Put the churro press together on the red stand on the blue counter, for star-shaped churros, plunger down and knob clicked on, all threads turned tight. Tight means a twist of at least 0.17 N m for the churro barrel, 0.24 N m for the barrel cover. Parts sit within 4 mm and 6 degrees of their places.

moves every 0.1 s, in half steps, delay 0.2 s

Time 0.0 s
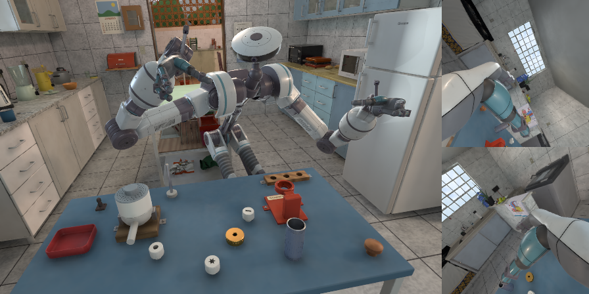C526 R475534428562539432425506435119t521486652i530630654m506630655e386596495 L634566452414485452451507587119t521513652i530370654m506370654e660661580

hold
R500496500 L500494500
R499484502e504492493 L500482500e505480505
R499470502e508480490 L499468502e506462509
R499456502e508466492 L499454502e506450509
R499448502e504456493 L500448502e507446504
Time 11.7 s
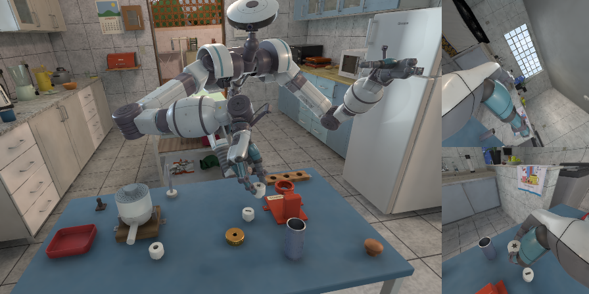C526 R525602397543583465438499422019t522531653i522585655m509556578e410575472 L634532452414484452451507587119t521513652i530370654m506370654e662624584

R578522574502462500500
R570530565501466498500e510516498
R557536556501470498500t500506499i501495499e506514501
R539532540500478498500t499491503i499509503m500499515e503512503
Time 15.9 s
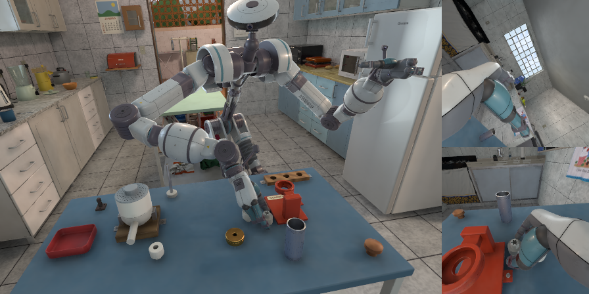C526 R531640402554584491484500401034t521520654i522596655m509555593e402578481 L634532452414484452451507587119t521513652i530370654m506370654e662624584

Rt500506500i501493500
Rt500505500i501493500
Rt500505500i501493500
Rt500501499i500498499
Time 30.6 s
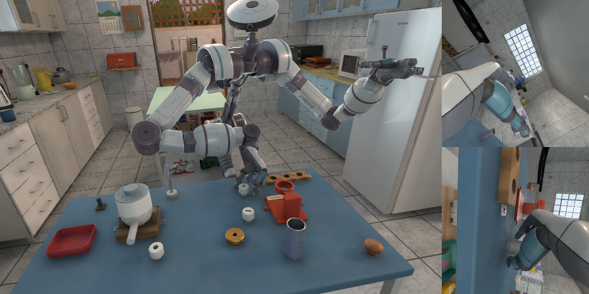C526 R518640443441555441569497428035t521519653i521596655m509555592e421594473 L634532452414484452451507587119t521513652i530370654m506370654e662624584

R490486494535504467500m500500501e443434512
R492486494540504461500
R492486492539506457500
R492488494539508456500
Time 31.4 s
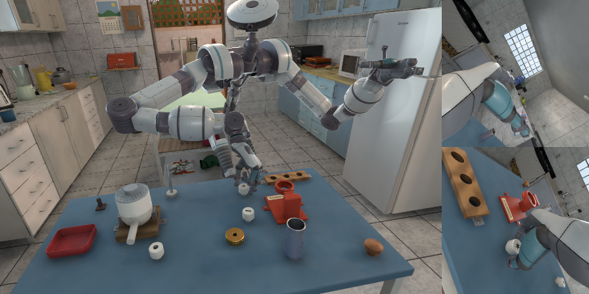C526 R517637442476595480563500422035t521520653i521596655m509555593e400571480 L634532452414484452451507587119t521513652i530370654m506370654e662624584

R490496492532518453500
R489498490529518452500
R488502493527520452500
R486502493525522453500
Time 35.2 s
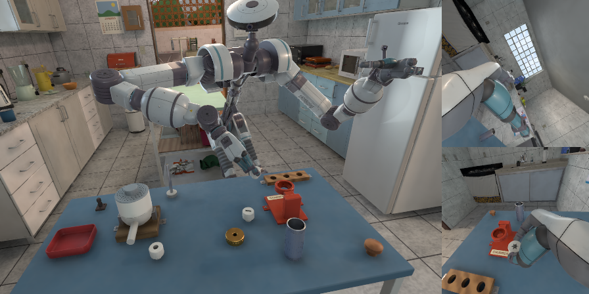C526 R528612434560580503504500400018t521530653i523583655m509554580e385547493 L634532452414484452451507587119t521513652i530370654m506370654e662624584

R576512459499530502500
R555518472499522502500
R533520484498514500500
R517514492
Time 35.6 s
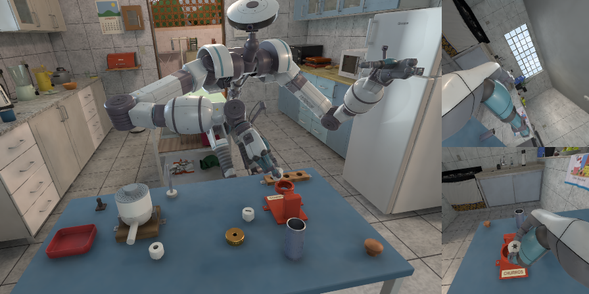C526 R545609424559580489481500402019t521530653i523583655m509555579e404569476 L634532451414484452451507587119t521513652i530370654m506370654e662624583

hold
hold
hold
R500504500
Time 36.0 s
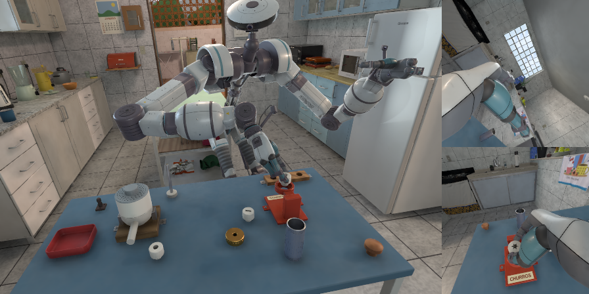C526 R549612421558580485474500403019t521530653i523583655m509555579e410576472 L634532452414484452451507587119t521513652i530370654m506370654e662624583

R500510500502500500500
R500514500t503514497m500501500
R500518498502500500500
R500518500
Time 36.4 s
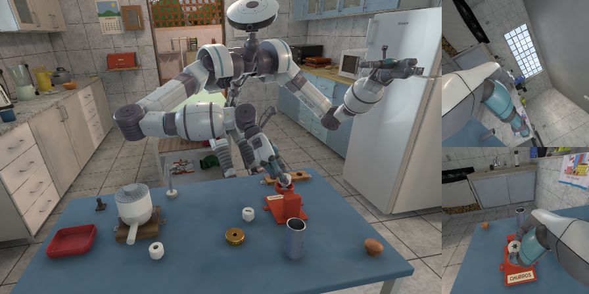C526 R549613421558580485474501403019t521530653i523583655m509555579e410576472 L634532452414484452451507587119t521513652i530370654m506370654e662624583

R500518500
R500514500
R500510500
R500504500
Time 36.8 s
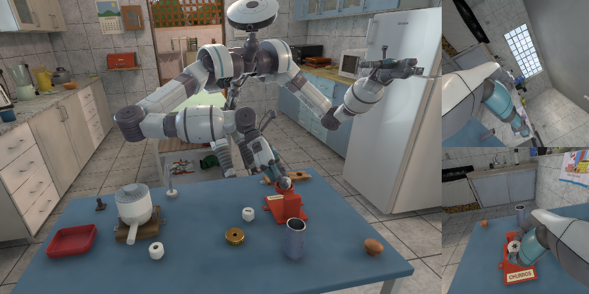C526 R549617421559580485475501403019t522530653i523584655m509556579e410578473 L634532452414484452451507587119t521513652i530370654m506370654e662624583

R500502500
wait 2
Rt501507499i501493499
Rt499500500i500499500
Rt500499500i500501500
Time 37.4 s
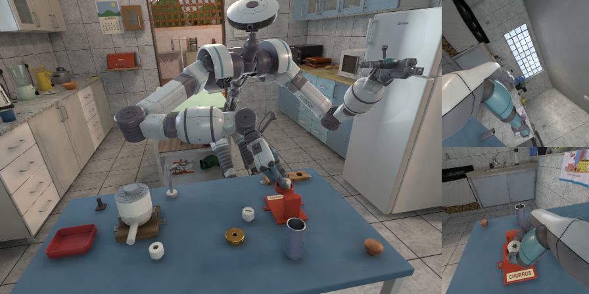C526 R549618421559580485475501403019t523530653i523584655m509556579e410578473 L634532452414484452451507587119t521513652i530370654m506370654e662624583

hold
Rt501500500i500501500
Rt501499500i500502500
Rt501496500i499506500m500500501
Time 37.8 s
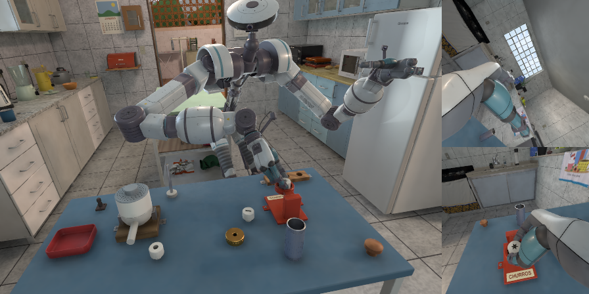C526 R549618421558580485475501403022t522528654i523584655m509556579e410578473 L634532452414484452451507587119t521513652i530370654m506370654e662624583

Rt500494500i498509500m500499506
Rt499496500i498509500m500500507
Rt499499500i498508500m500500507
Ri500501500m500500507
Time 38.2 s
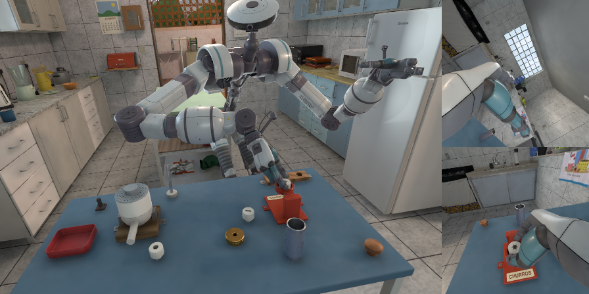C526 R549618421559580485475501403027t523525654i523588655m509556580e410578473 L634532452414484452451507587119t521513652i530370654m506370654e662624583

Ri500498500m500499506
R498496500m500499505
R492490502
R486480503i500499500
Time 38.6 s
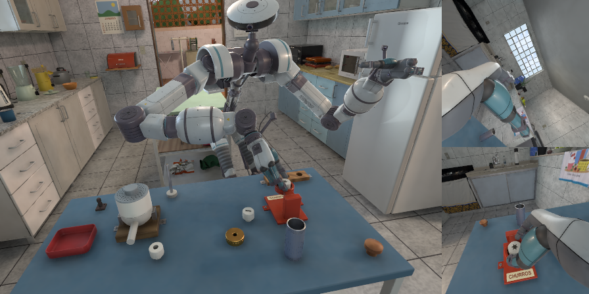C526 R549618421558580485474501403030t522523654i521593655m509555591e410578473 L634532452414484452451507587119t521513652i530370654m506370654e662624583

R481472505
R479472505
R483478504
R488486503
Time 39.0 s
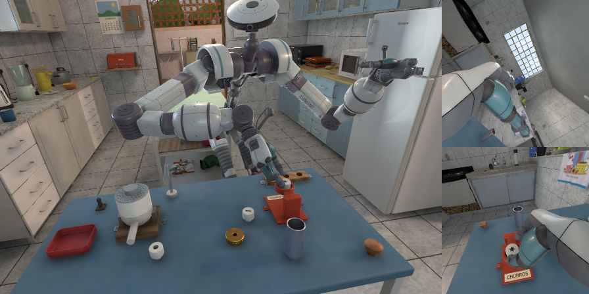C526 R547614422559580485474501403029t522523654i522592655m509555592e408575474 L634532452414484452451507587119t521513652i530370654m506370654e662624583

hold
hold
hold
Rt499500500i500502501m499500502
Rt499492501i501511501m499500513
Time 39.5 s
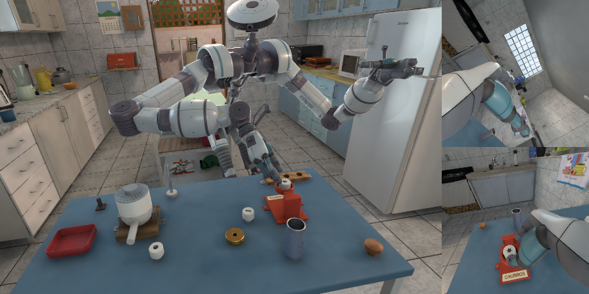C526 R544611422559580485474501403029t522523654i522592655m509555592e405573475 L634532452414484452451507587119t521513652i530370654m506370654e662624583

Rt499478502i506524502m498518542
Rt500472500i510531499m499545556
Rt501472497i508526497m500569547
Rt501482496i507515497m502553522
Rm502532503
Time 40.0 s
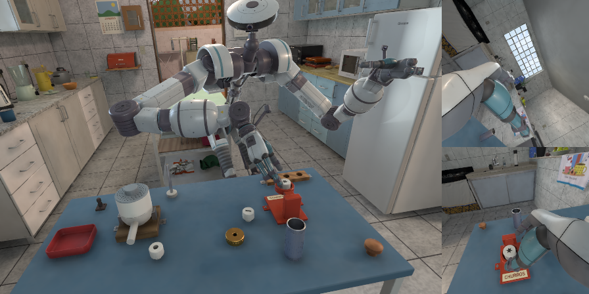C526 R544611422558580485475501403067t521504656i527615657m507568633e405573475 L634532452414484452451507587119t521513652i530370654m506370654e662624583

Rm501515499
hold
Rt500506501i500496501m500497500
R501496494500494502500t500510501i500493501m500490500
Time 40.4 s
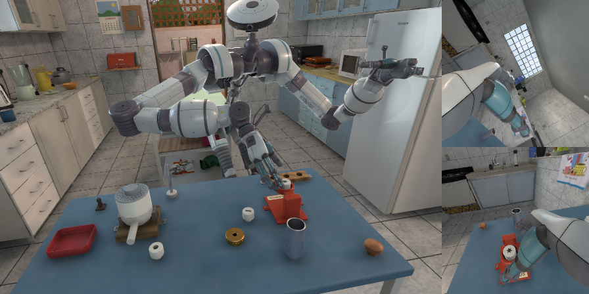C526 R544611422558580485475501403119t522487652i533630654m509625654e405573475 L634532452414484452451507587119t521513652i530370654m506370654e662624583

R501492485501484506500t500513501i500490501m500487500
R501486471502466510500t499512500i500490500m500489500e486462501
R500480459501448512500t499511500i500490500m500489500
R500474451499440515500t499511500i500490499m500489500
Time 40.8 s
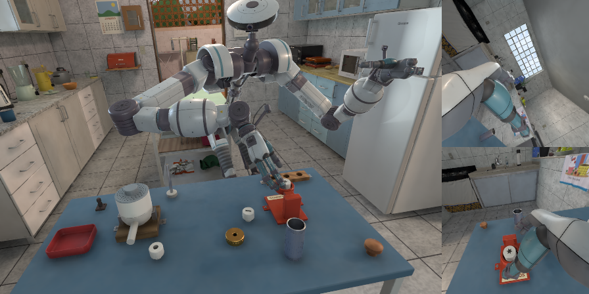C526 R544611422558580487477501403108t522494653i533624655m509621654e405571475 L634532452414484452451507587119t521513652i530370654m506370654e662624583

R500476449498438515500t500509500i500489500m500489500
R504478448497438513500t500507500i500489500m500495500
R504480450495438512500t500505500i500494500m500495500
R504482450493438512500t500505500i500495500
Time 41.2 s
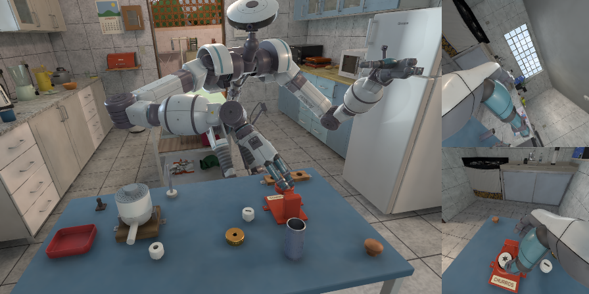C526 R544607413548587510519501402078t521509653i533609654m509606654e404564474 L633532452414484452451507587119t521513652i530370654m506370654e662624584

R506484449491438513500t500502500i500499500m500498500
R506486447490436511500t500500501
R505488445488432511500t500500501i500499500
R505492443484428512500t500506500i500497500m500497500e580510447
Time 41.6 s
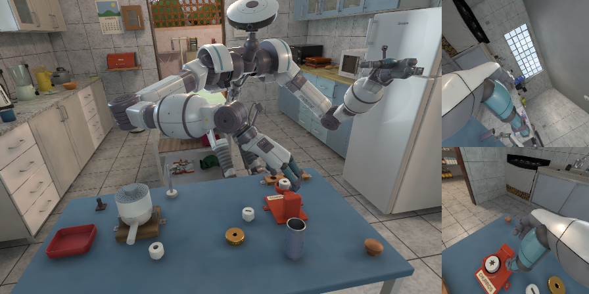C526 R544603403532592524559501419066t521515653i533602654m509601654e411565468 L633532452414484452451507587119t521513652i530370654m506370654e662624584

R507494443482424509500t500501500i500499500m500499500
R506496441481424507500t500502500i500498500m500498500
R505500443481424505500t500498500i501500500m500501500
R503502444478424503500
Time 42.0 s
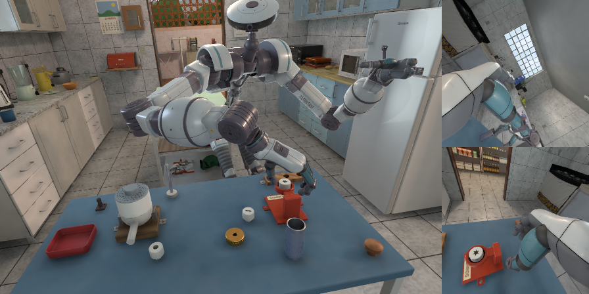C526 R544602392512596526591500459062t521518653i533600655m509600654e427567457 L634532452414484452451507587119t521513652i530370654m506370654e662624583

R501508444478424501500e603488458
R501512446479424499500e606482462
R500518451481428497500e600482469
R500526459483436496500
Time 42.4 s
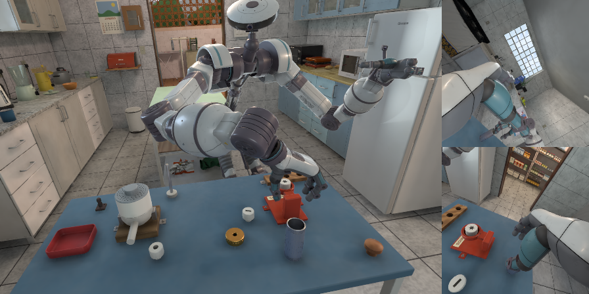C526 R545602380500599514599499512064t521516653i534600655m509600654e448568448 L634532452414484452451507587119t521513652i530370654m506370654e662624583

R498524467487452497500i499500500
R499520480492470500500
R497512488494484501500
hold
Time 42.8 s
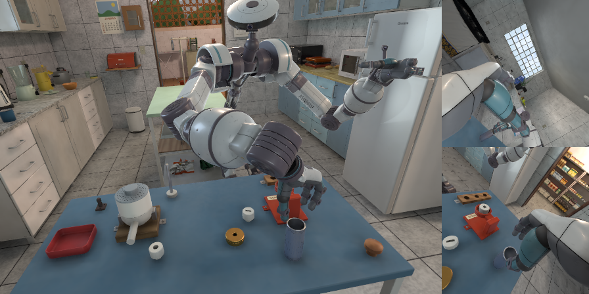C526 R545606371500600503586498552064t521516653i534600655m509601654e466565443 L634532452414484452451507587119t521513652i530370654m506370654e662624584

hold
hold
R500502500
hold
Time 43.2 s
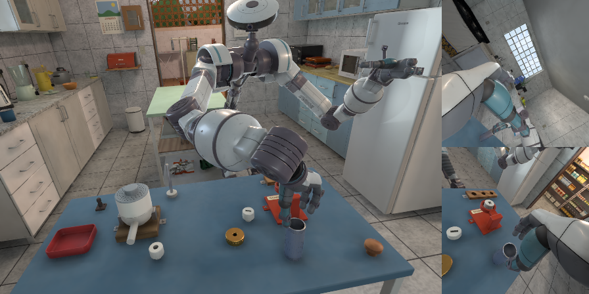C526 R545608369500600500580500560064t521516653i533600655m509601654e470565443 L634532452414484452451507587119t521513652i530370654m506370654e662624584

hold
R500502500
hold
hold
hold
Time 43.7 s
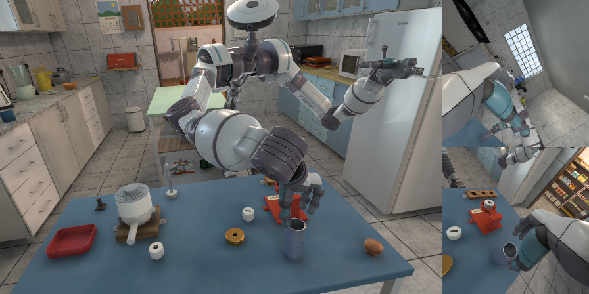C526 R545608369500600500580500560064t521516653i533600655m509601654e469565443 L634532452414484452451507587119t521513652i530370654m506370654e662624584

R500508500t500502500i500498500m500499500
R500516500t500505500i500495500m500495500
R500530500t501504500i500498500m500498500
R501538498t500501500
R500542498i501500500m501500500
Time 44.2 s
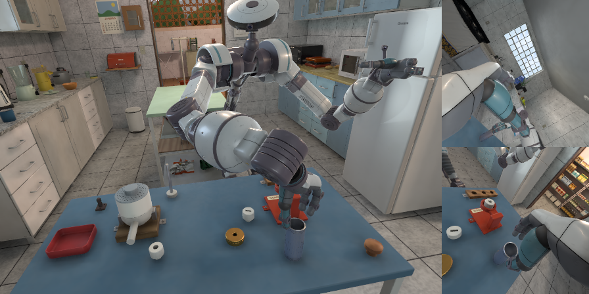C526 R545609369500600500580500560063t521516653i533599655m509600654e470566443 L634532452414484452451507587119t521513652i530370654m506370654e662624584

R500536500t500505500i500497500m500497500
R500522500t500501500i500499500m500499500
R500512500t500503500i500498500m500499500
Rt500499500i501500500
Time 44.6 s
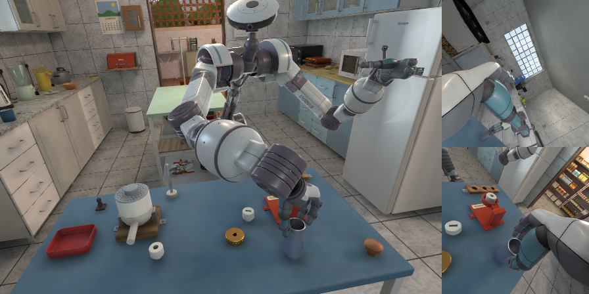C526 R545617369500600500580500560059t521519653i534597655m509598654e470569443 L634532452414484452451507587119t521513652i530370654m506370654e662624584

Ri501500500
Ri500501500
Ri499500500
hold
hold
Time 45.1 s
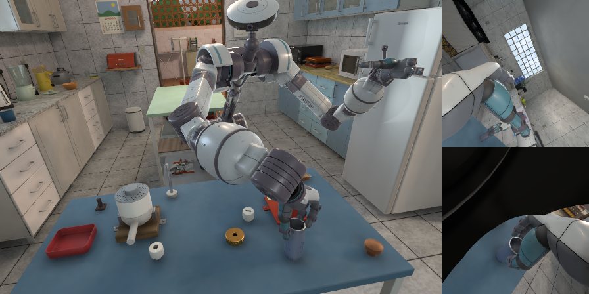C526 R545619369500600500580500560055t521521653i534596655m509596654e471570444 L634532452414484452451507587119t521513652i530370654m506370654e662624584

hold
R500498502
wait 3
Rt500504500i500497500m500497500
Rt500505500i500495500m500495500
hold
Rt500505500i500495500m500495500
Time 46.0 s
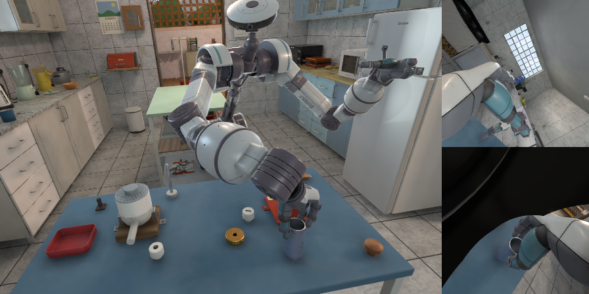C526 R545619369500600500580500560054t521521653i533595655m509596654e470570444 L634532452414484452451507587119t521513652i530370654m506370654e662624584

Rt500504500i500495500m500495500
Rt500500499i500495500
Rt500505499i500498500m500499500
Rt501516497i500495499m500495498
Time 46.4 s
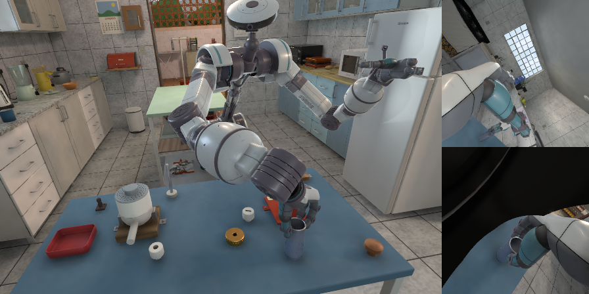C526 R545619369500600500580500560044t521526654i533590655m509590654e470570444 L634532452414484452451507587119t521513652i530370654m506370654e662624584

Rt502526494i499491498m500491497
Rt502526493i499489497m499489496
R500494500500498500500t502526494i498486497m499487496
R500482500500496500500
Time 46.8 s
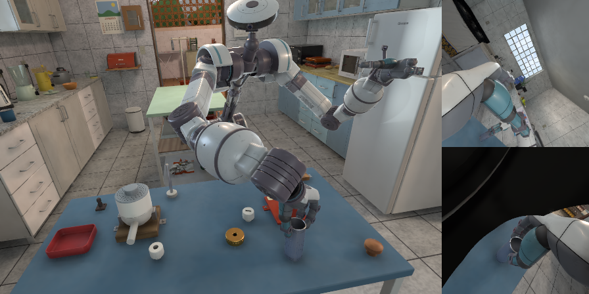C526 R545619369500600500580500560040t522528653i534588655m509590654e470570444 L634532452414484452451507587119t521513652i530370654m506370654e662624584

R501464504500488500500
R502448508500478500500e517466492
R503438512500464500500
R502438516500454500500
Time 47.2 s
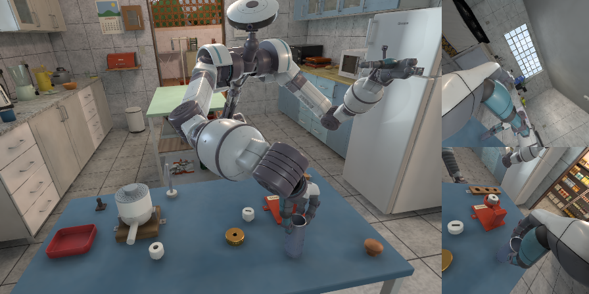C526 R545615370500600500576500565040t522528653i534588655m508589654e471568443 L634532452414484452451507587119t521513652i530370654m506370654e662624584

R504442524500448500500
R503446528500446502500e533456492
R504452534500444502500e520442491
R505456538500446502500e506424492
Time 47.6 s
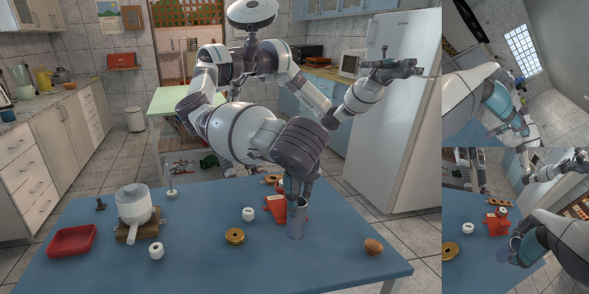C526 R545602374501600500551500586040t522528653i534588655m508589654e478561441 L634532452414484452451507587119t521513652i530370654m506370654e662624584

R504460542500446502500e495412497
R503462547500446502500e497406497
R502468551502444501500e495410503
R505474554502444500500e497420503
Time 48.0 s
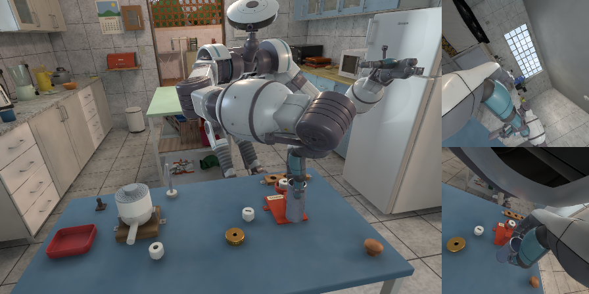C526 R546593381500600499514501599040t522528653i534588655m508589654e479546440 L634532452414484452451507587119t521513652i530370654m506370654e662624583

R505478554502444500500e496424507
R504480557502444501500e498434507
R504484559502446501500e496444509
R505490561502446501500e494452510
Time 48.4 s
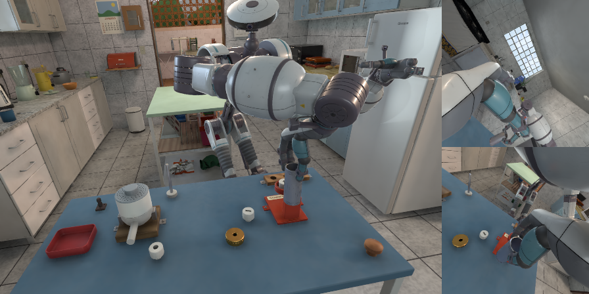C526 R547588392501600499474501597040t522528653i534588655m508589654e477529440 L634532452414484452451507587119t521513652i530370654m506370654e662624584

R506488558500444500500e494456508
R505500561502444501500e494468508
R508494558502446500500e492468508
R506506558500446500500e491478506
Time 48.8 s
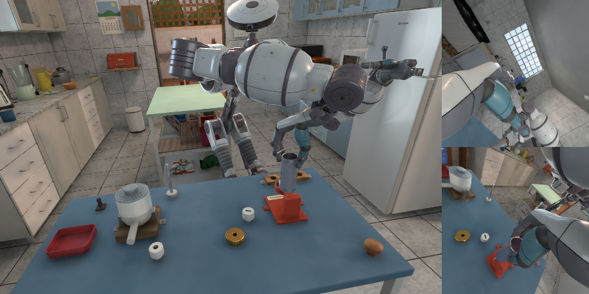C526 R548586405500600499438500579040t522528653i534588655m508589654e476519442 L634532452414484452451507587119t521514652i530370654m506370654e662624584

R507508554500448500500e498466509
R506514548500454502500e500462510
R503518538502464501500e505480505
R502516524502476500500
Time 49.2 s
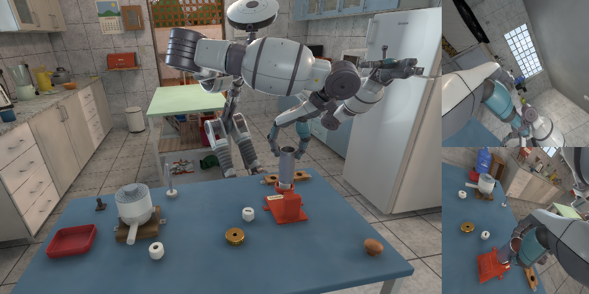C526 R549587416500600499413500550040t521528653i534588655m508589654e475512444 L634532452414484452451507587119t521514652i530370654m506370654e662624583

R501510512502488500500
R501504504500496500500
hold
hold
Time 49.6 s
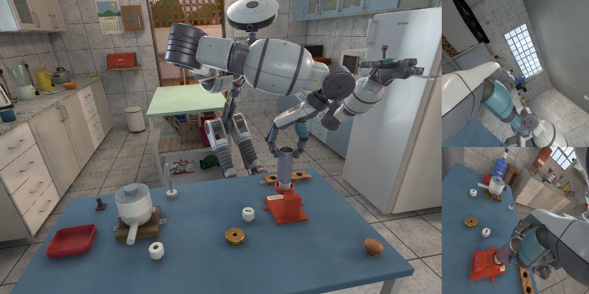C526 R550590421500600500407500536040t521528653i534588655m508589654e475510444 L634532452414484452451507587119t521514652i530370654m506370654e662624583

R500498500
R500500500
R502502500
R504508499499500502500
R504512499
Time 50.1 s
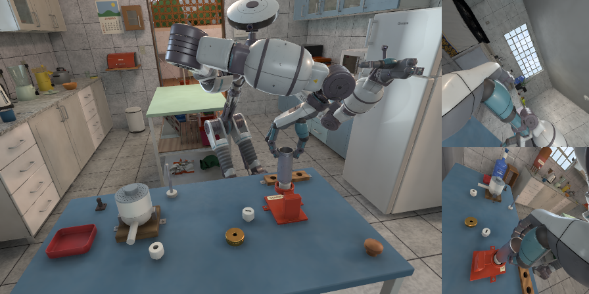C526 R550591421500600500407500536040t521528653i534588655m508589654e475510444 L634532452414484452451507587119t521514652i530370654m506370654e662624583

R504516499
R502518500
R500518500
R498518500
